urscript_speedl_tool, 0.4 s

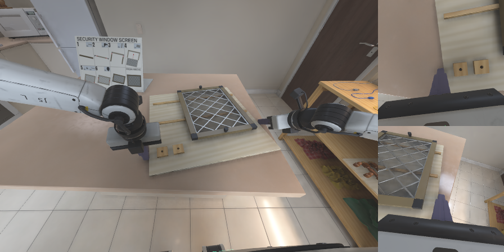R 336 398 427, -11 71 70, 98 -3 19, 0. L -157 401 248, -9 98 17, 97 5 23, 0. Base. Head -5 45. Camera 1316, 0 71 71, 100 0 0

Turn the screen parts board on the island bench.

speedl(in_tool([0.117, 0.051, 0.120, 0.44, 0.01, -0.44]), a=5) # right
rq_move(254) # right
speedl(in_tool([-0.130, 0.130, -0.021, 0.10, 0.01, -0.62]), a=5) # left
rq_move(254) # left
set_base([0.000, 0.000, 0.000])
set_head([0.00, 0.00])
